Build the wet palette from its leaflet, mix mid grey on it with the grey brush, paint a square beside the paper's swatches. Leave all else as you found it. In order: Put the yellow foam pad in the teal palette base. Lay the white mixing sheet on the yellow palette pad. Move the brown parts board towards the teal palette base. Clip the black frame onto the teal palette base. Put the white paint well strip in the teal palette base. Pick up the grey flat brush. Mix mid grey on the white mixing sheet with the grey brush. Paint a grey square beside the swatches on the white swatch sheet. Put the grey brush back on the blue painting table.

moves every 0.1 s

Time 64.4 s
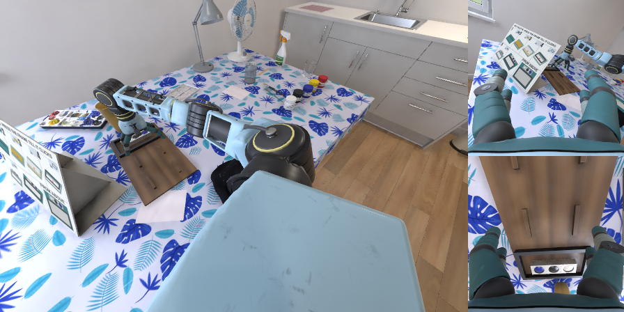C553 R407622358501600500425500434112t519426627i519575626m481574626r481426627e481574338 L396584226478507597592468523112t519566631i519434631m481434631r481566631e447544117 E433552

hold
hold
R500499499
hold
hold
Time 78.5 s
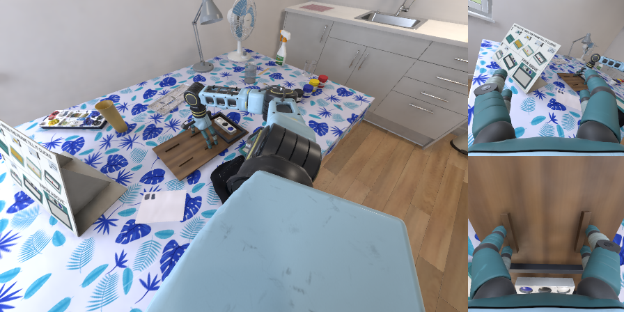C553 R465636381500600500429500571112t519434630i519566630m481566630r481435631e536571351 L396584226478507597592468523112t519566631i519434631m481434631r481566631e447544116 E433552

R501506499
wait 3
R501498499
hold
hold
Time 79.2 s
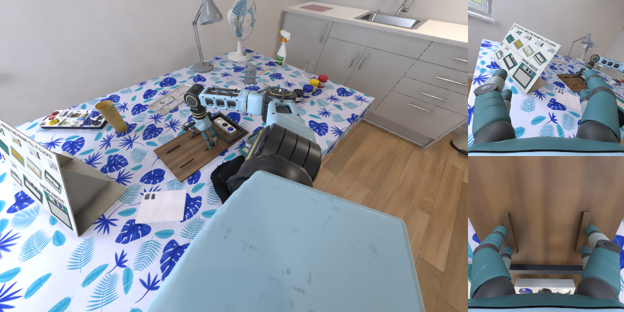C553 R465637382500600500429500571112t519434630i519566630m481566630r481435631e535572351 L396584226478507597592468523112t519566631i519434631m481434631r481566631e447544117 E433552

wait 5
Ri500481505m500480505r500519505 L501500498
R501500499t500506502i500491503m500491503r500509503 L501502491496499500500
R501501499t500499500i500501500m500501500r500499500 L502506483492497499500
Rt500498500i500502500m500502500r500498500 L503510474486495499500
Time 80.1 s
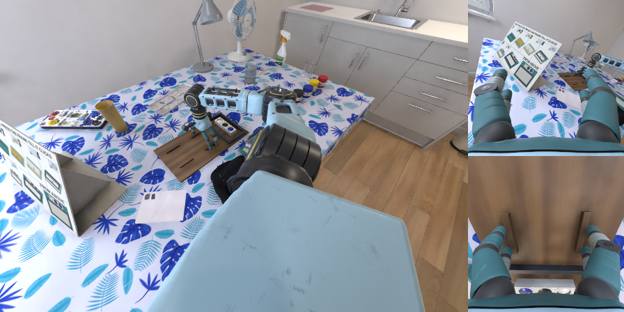C553 R466637382500600500429500571112t519434630i519567630m481567630r481434630e535572351 L396584224477511597591469525112t519566631i519434631m481434631r481566631e448540117 E433552

Rt500496498i500504498m500504498r500496498 L504513467482494498500
Rt500489494i500510494m500510494r500489494 L504516463479494498500
R500499500t500489493i500512492m500512492r500489493 L503517462478494497500
R500498500t500492495i500508495m500508495r500492495 L503518461478494497500
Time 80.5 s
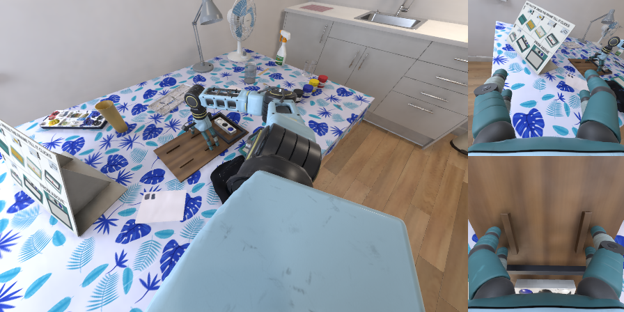C553 R465638382500600500429500571112t519424625i519575626m481576626r481425626e535572351 L397590213471531591589473538112t519566631i519434631m481434631r481566631e454525119 E433552

Rt500498498i500503498m500503498 L503519461477493496500
R501498499 L503519461477493496500
R501496499m500499500 L504520462477493496500
R501487499 L504521463478493496500
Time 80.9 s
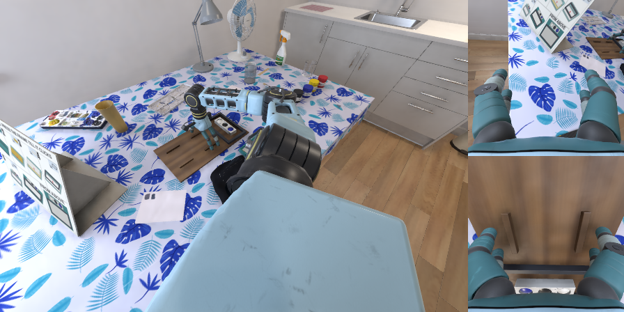C553 R465637382500600500429500571112t519422623i519579623m481579623r481422624e535572351 L397596202467551579585479549112t519566631i519434631m481434631r481566631e458512126 E433552

R501476499 L503521463478493496500
R501463499 L503522463478494495500
R501454500 L503522464478494495500
R501453499 L502523465478493494500
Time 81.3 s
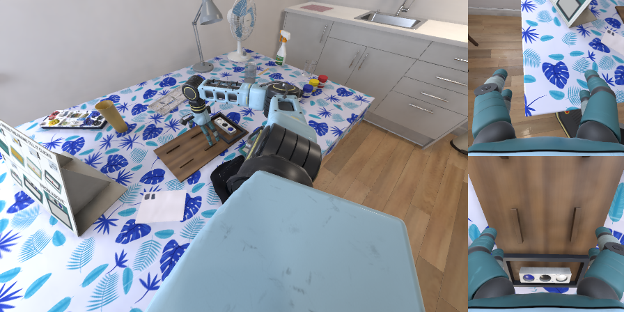C553 R465627381500600500429499571112t519422623i519579623m481578623r481422624e536568352 L399604188465572560579489560112t519566631i519434631m481434631r481566631e458503133 E433552

R501458500 L502522467479493495500
R501472499 L502519471482494495500
L502515477486496496500
L502509485491497498500
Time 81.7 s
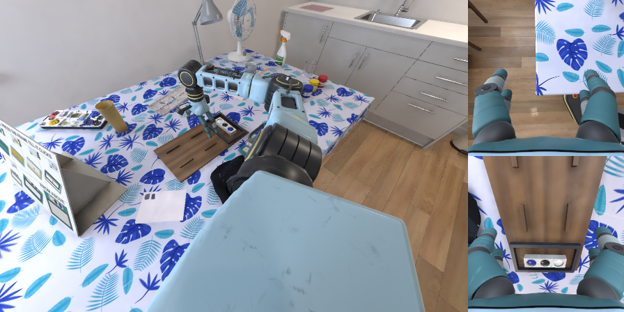C553 R465617382500600500429499571112t519422623i519579623m481578623r481422624e537564353 L399611179466584543575497566112t519566631i519434631m481434631r481566631e454499140 E433552

hold
hold
L501500499499500500500
hold
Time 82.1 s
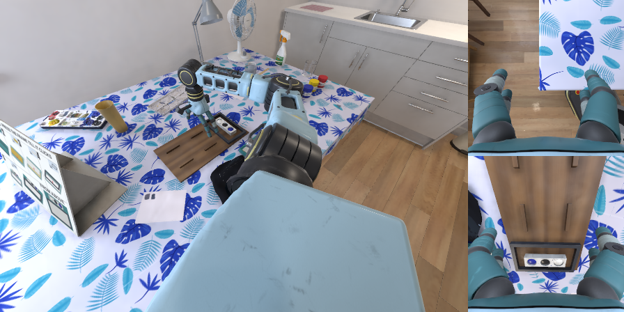C553 R465616382500600500429500571112t519422623i519579623m481578623r481422624e537564353 L399612176466586537574500568112t519566631i519434631m481434631r481566631e454499141 E433552

hold
hold
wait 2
R500499499 L501500498
hold
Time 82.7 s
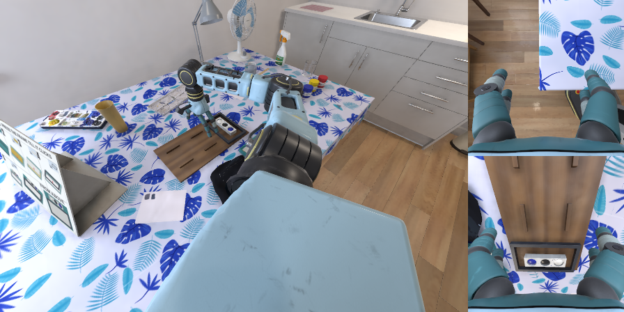C553 R465617382500600500429500571112t519422623i519579623m481578623r481422624e537564353 L399612176466587537574500568112t519566631i519434631m481434631r481566631e454498142 E433552

hold
hold
B500500499
B500500492
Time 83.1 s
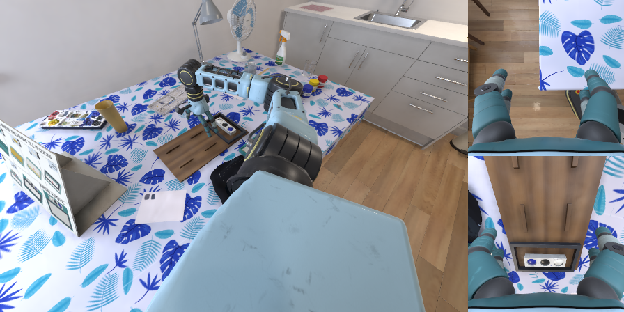C553 R465616382500600500429500571112t519422623i519579623m481578623r481422624e536565353 L400612176466587537574500568112t519566631i519434631m481434631r481566631e454499141 E433552

R501499499 B500500479
B500500464
L501499500 B500500451
B500500440
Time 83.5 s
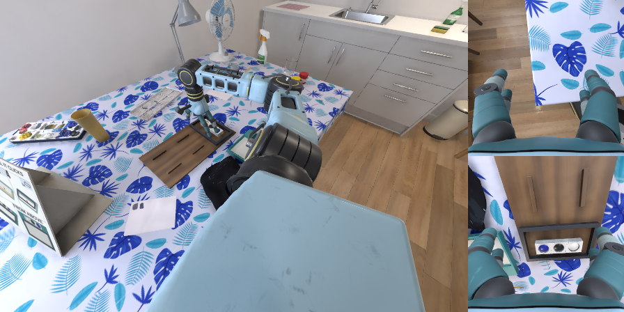C553 R465616382500600500429500571112t519422623i519579623m481578623r481422624e537565353 L400612176466586537574500568112t519566631i519434631m481434631r481566631e454498142 E433552

B500500432
B500500427
B500500426
B500500429
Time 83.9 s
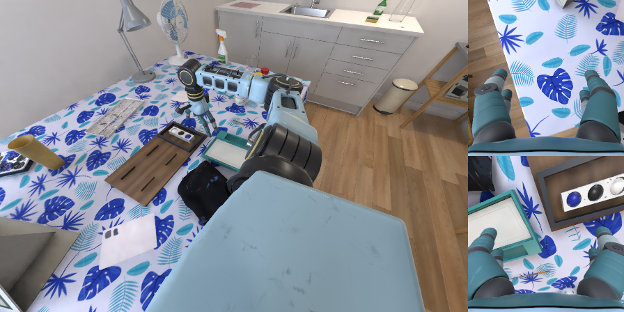C553 R465616381500600500429500571112t519422623i519579623m481578623r481422624e537564353 L400612176466587537574500568112t519566631i519434631m481434631r481566631e454498142 E433552

B500500435
B500500444
B500500456
B500500470
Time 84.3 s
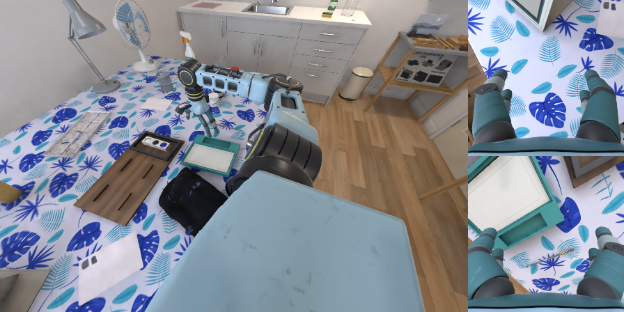C553 R465616381500600500429500571112t519422623i519579623m481578623r481422624e536564353 L400612176466587537574500568112t519566631i519434631m481434631r481566631e454498142 E433552

B500500485
hold
hold
hold
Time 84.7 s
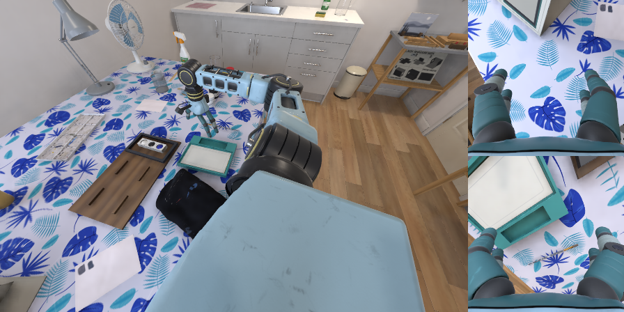C553 R465616382500600500429500571112t519422623i519579623m481578623r481422624e537565353 L400612176466587537574500568112t519566631i519434631m481434631r481566631e454498142 E433552

hold
hold
E512500
E538500
E573499
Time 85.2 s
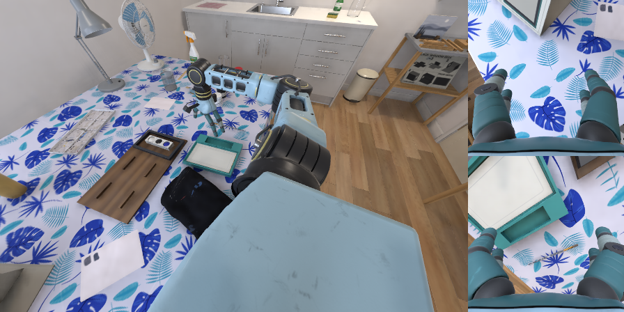C553 R478616384500600500435500576112t519422623i519579623m481578623r481422624e546565350 L395612185469587540579500561112t519566631i519434631m481434631r481566631e447498146 E438552

E602499
E618499
E615499
E594499
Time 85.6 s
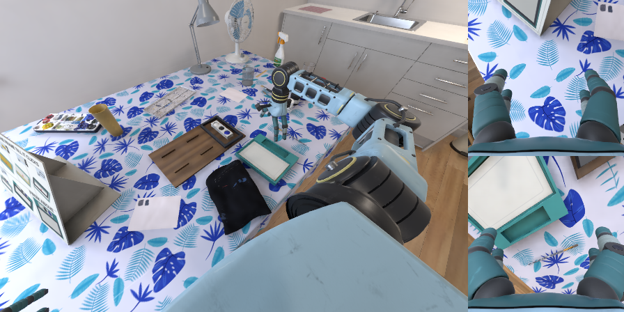C552 R551617378500600500477500597112t519422623i519579623m481578623r481422624e596565317 L386612239491587549598500518112t519566631i519434631m481434631r481566631e414498181 E465552

E559500
hold
hold
hold
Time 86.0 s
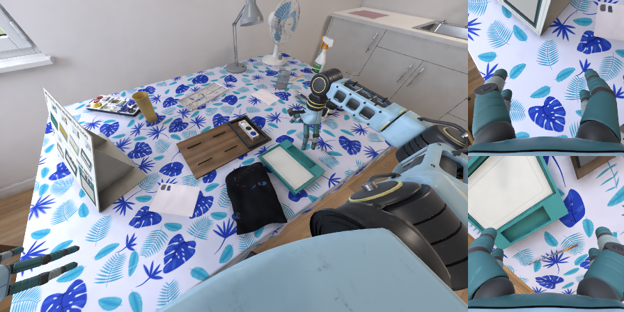C552 R572617370500600500492500600112t519422623i519579623m481578623r481422624e608565302 L389612257498587550600500503112t519566631i519434631m481434631r481566631e408498195 E474552

hold
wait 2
R493499502500504502500t500503503i500495503m500496503r500504503
R485498506500509504500
R476497511500515507500t500503503
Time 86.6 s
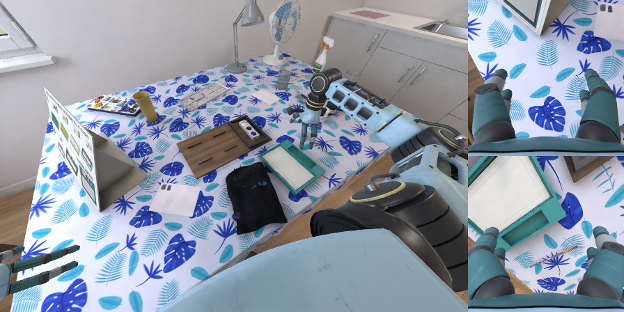C552 R570616371497600500498500600112t519424626i519575626m481575626r481424626e607567303 L389612257498587550600500503112t519566631i519434631m481434631r481566631e407498195 E474552

R470497514501519509500t500504502i500493504m500494503r500508504
R466497516502521510500t500501500i500499500m500499500r500501500
R464497516502522510500
R464497516503522510500i500502499
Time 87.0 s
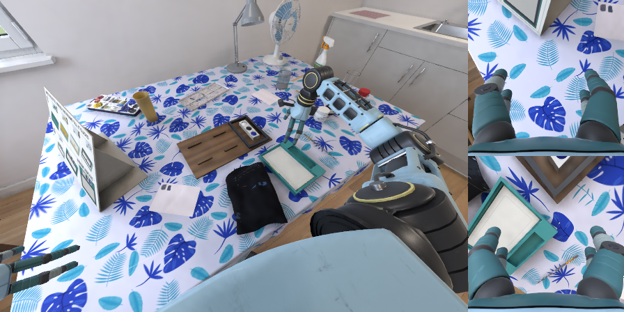C552 R559616376487599503521500598112t519426626i519573627m481573626r481427627e601573307 L389612257498587550600500503112t519566631i519434631m481434631r481566631e408498195 E474552

R463497516503522510500m500501500
R463498516504522510500
R463499516505523510500
R463500516506523510500
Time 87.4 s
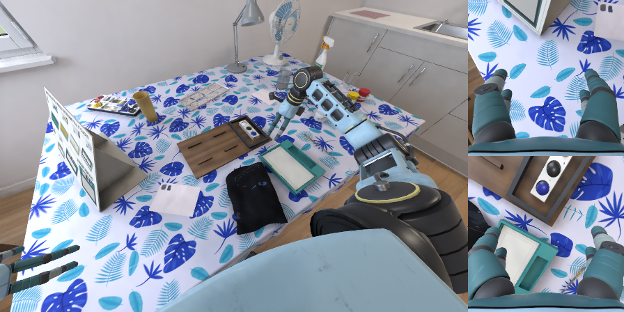C552 R548615381479597509542500591112t519426626i519574626m481574626r481426626e595578310 L389612257498587550600500503112t519566631i519434631m481434631r481566631e408498195 E474552

R463501516506523509500
R463502516507522509500
R463503516507522509500
R463504516508522508500
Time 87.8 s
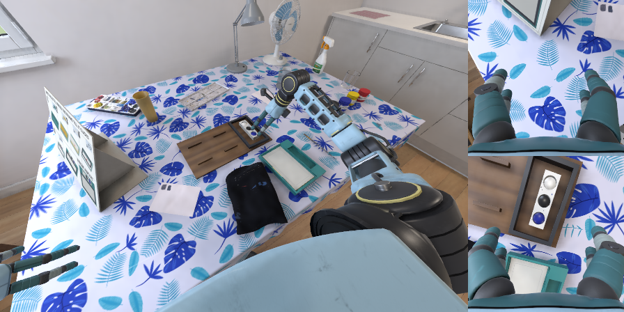C552 R534616387473594523566500575112t519426626i519574626m481574627r481426626e589583312 L389612257498587550600500503112t519566631i519434631m481434631r481566631e408498195 E474552

R464505516509523508500
R465508516509522507500
R467510516509521506500
R472515515507515504500
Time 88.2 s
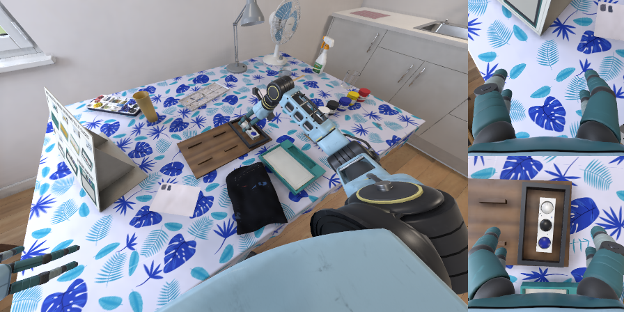C552 R523619393474589537582500557112t519426626i519574627m481574627r481426626e583588313 L389612257498587550600500503112t519566631i519434631m481434631r481566631e408498195 E474552

R479518513505509503500
R487515509
hold
hold
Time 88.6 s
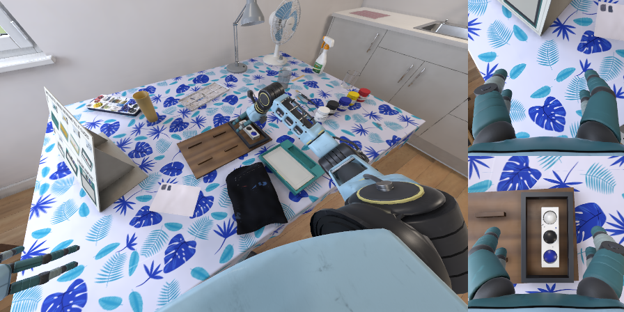C552 R519623396475587541585500552112t519426626i519574627m481574627r481426626e578591313 L389612257498587550600500503112t519566631i519434631m481434631r481566631e408498195 E474552

hold
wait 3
R501499500
R502499500
hold
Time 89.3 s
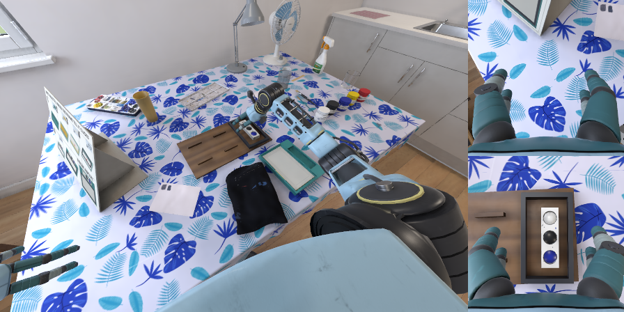C552 R519623396474587542585500552112t519426626i519574627m481574627r481426626e578591313 L389612257498587550600500503112t519566631i519434631m481434631r481566631e408498195 E474552

hold
R501500499
hold
hold
R498508505
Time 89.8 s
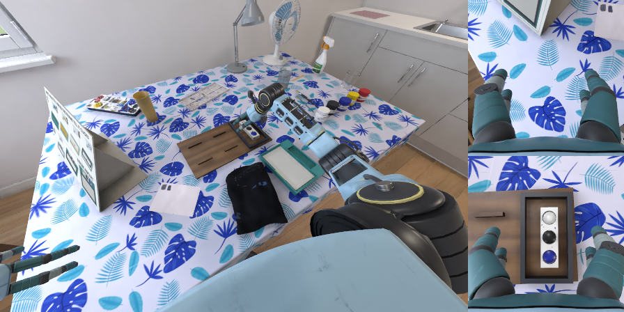C552 R519623396475587542585500552112t519426626i519574627m481574627r481426626e578591313 L389612257498587550600500503112t519566631i519434631m481434631r481566631e408498195 E474552

R495517510499501500500
R494523512
R495524510
R496521507
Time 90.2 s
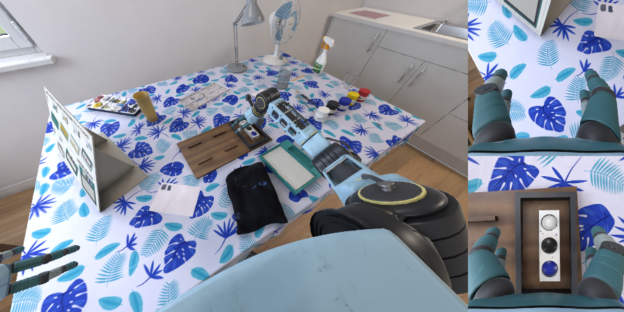C552 R517631400475588541586501552112t519426626i519574627m481574627r481426626e574592314 L389612257498587550600500503112t519566631i519434631m481434631r481566631e408498195 E474552

R498516504
R499510502
hold
R500502500
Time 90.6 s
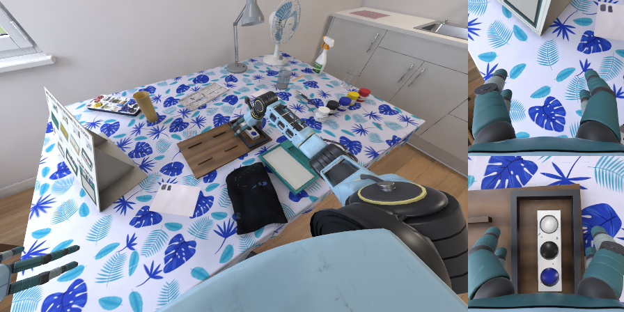C552 R517634401475588541586500551112t519426626i519574627m481574627r481426626e572593314 L389612257498587550600500503112t519566631i519434631m481434631r481566631e408498195 E474552

hold
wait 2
Rt500511505i500489505m500489505r500511505
hold
Rt500510504i500489504m500489504r500511504
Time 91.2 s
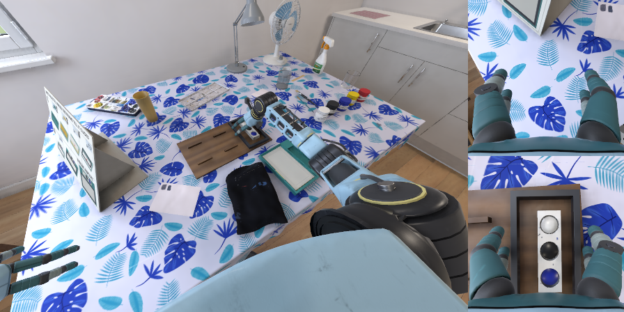C552 R517634401475588541586500551112t519433630i519567630m481567630r481432629e572593314 L389612257498587550600500503112t519566631i519434631m481434631r481566631e408498195 E474552

Rt500508501i500499501m500499501r500501501
Rt500510502i500496502m500494503r500506503
Rt500512502i500490504m500487505r500512505
R500495499t500513502i500483504m500481505r500519505
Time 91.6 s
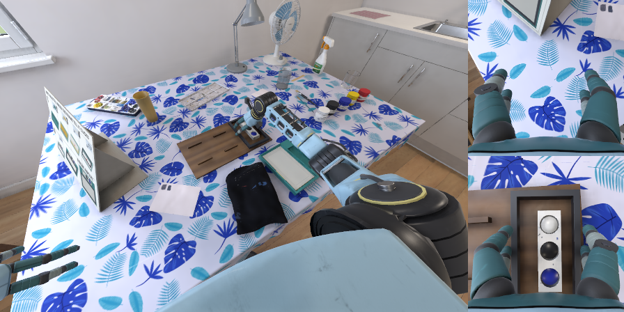C552 R517634401475588541586500551101t519445632i519561632m481566631r481434631e572593314 L389612257498587550600500503112t519566631i519434631m481434631r481566631e408498195 E474552

R500488499t500509501i500487503m500482505r500517505
R501476498t500491498i500504497m500495500r500506500
R503462496t500487498m500494500r500507500
R509457487r500508500e517488502
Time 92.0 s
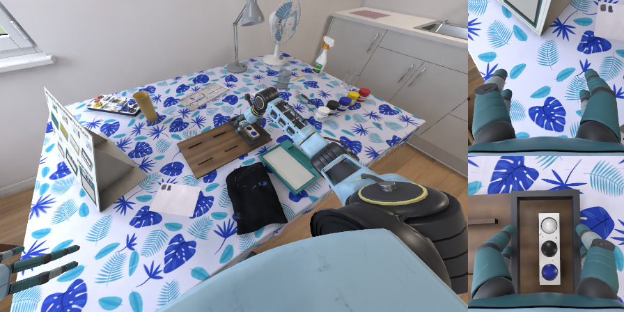C552 R517628401475588541586500551096t519444632i519556633m481566630r481434630e573591315 L389612257498587550600500503112t519566631i519434631m481434631r481566631e408498195 E474552

R519462472500499500500m500492500r500509501
R530474458m500490501r500510502
R537489448m500489502r500511503
R541498443499498500500m500488503r500512503
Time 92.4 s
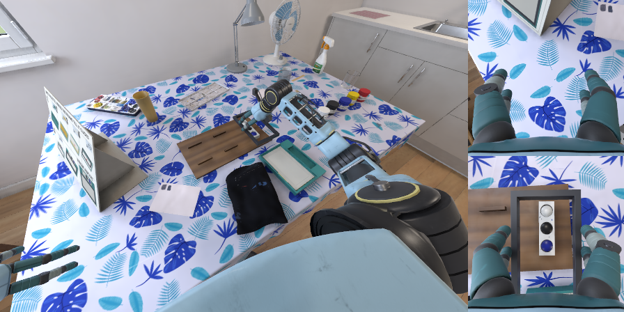C552 R525618390475587542586500552105t519439631i519560631m481566628r481435629e586589310 L389612257498587550600500503112t519566631i519434631m481434631r481566631e408498195 E474552

R542504441m500487504r500513504
R541506440499498499500m500486504
R539507440499497499500m500485505r500514505
R537507440m500484505r500516505e538490441
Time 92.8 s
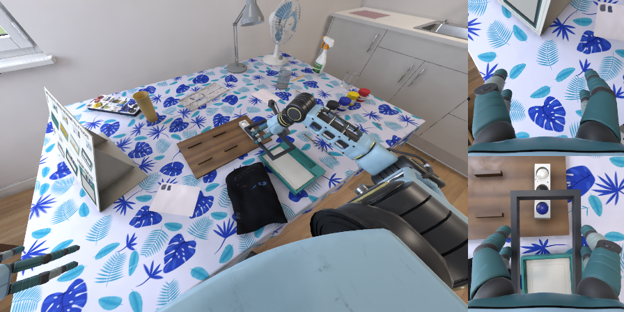C552 R538620372474587542585500553105t519439631i519560631m481565629r481434629e606582295 L389612257498587550600500503112t519566631i519434631m481434631r481566631e408498195 E474552

R538507440498497500500m500484505r500517505
R540508441m500483505r500518505
R543508442499499499500m500482505r500519505
R541507447m500481505
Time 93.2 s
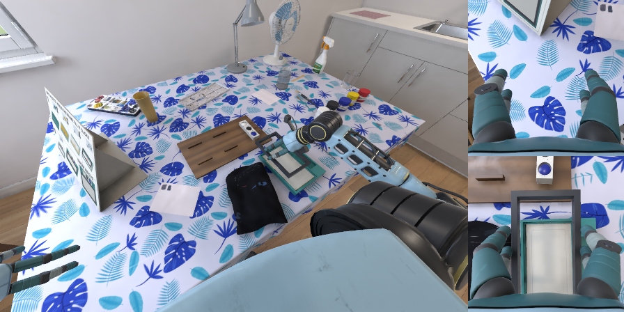C552 R550622354472587540583501556105t519439631i519560631m481565630r481435630e612588271 L389613257498587550600500503112t519566631i519434631m481434631r481566631e407499195 E474552

R535506455499499498500m500480505r500520504
R525505468m500479505r500521504
R514503482499500498500m500478505r500522504
Rm500477505r500523504
